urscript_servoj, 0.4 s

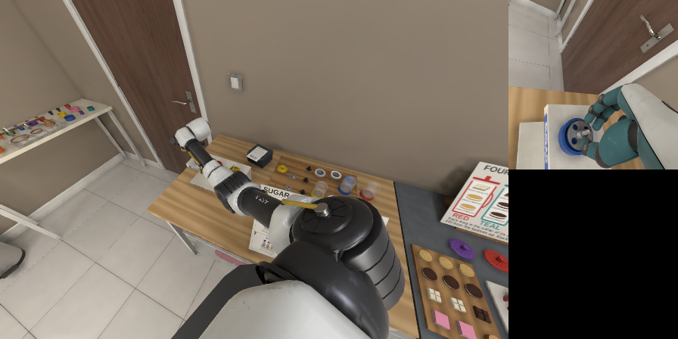R joints 49 11 52 1 -64 10, 673 -359 193, 0 0 -100, 96 -27 0, 19, tips 15 31 124, 23 66 125, 6 63 125, -10 40 66, -22 39 59. Torso joints 455. Base. Head -49 47. Camera 46 -64 757, 45 -51 -73, -75 -66 0
servoj([0.8493, 0.1864, 0.9078, 0.0221, -1.1238, 0.1674])
rq_move(206)
set_thumb([0.015, 0.031, 0.124])
set_index([0.023, 0.066, 0.125])
set_middle([0.006, 0.063, 0.125])
set_ring([-0.010, 0.040, 0.066])
set_little([-0.022, 0.039, 0.059])
set_torso([0.455])
set_base([0.000, 0.000, 0.0000])
set_head([-0.8541, 0.8175])

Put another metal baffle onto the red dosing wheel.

servoj([0.7453, 0.3464, 1.2390, 0.2882, -1.3527, -0.0178])
rq_move(198)
set_thumb([0.015, 0.028, 0.124])
set_index([0.023, 0.065, 0.125])
set_middle([0.006, 0.066, 0.125])
set_little([-0.021, 0.039, 0.059])
